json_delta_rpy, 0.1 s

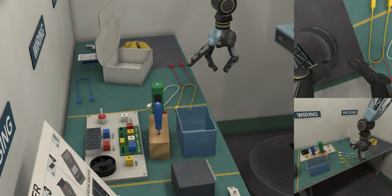R 487 23 145, 0 0 -100, 85 -53 1, 23, tips 0 -24 176, 30 125 157, 0 22 178, -30 125 157. Base. Camera 1083 1507 893, -16 -86 -49, -98 21 -5

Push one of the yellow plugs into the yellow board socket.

{"base": {"forward": 28.2, "left": 0.2, "turn_left": 0.8}}
